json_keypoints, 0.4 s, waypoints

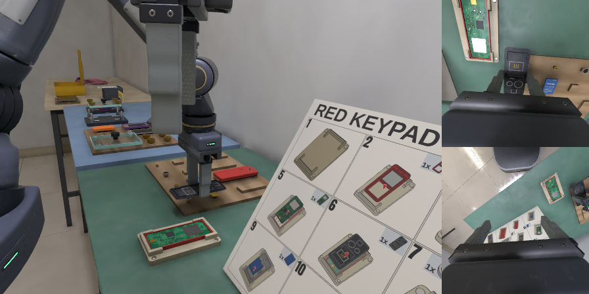R 443 -43 287, 0 0 -100, 0 100 0, 110. L 441 265 61, 1 0 -100, -47 88 0, 49. Base. Camera 481 -317 336, 1 95 -31, 100 0 3
{"right": {"points": [443.6, -43.0, 407.1, 443.3, -108.2, 287.2, 443.3, 21.8, 287.0]}, "left": {"points": [440.6, 264.3, 180.5, 425.0, 295.2, 60.5, 457.4, 233.9, 60.5]}, "base": [0.0, 0.0, 0.000]}

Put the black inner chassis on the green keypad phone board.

{"right": {"points": [443.6, -43.4, 407.1, 443.3, -108.5, 287.1, 443.3, 21.5, 287.1]}, "left": {"points": [419.4, 170.7, 177.7, 404.2, 200.5, 57.6, 435.6, 140.9, 57.8]}, "base": [0.0, 0.1, 0.000]}
